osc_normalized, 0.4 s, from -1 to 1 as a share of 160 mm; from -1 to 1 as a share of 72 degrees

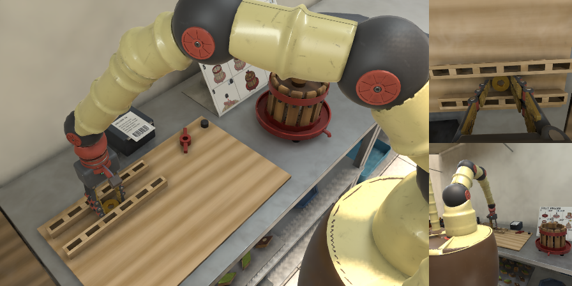R 615 359 35, -1 -1 -100, -14 99 0, 52. Base. Camera -13 509 884, 54 -43 -72, -61 -79 1

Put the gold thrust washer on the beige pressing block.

[0.000, 0.000, 0.000, 0.000, 0.000, 0.000, 0.49, 0.000, 0.000, 0.000]
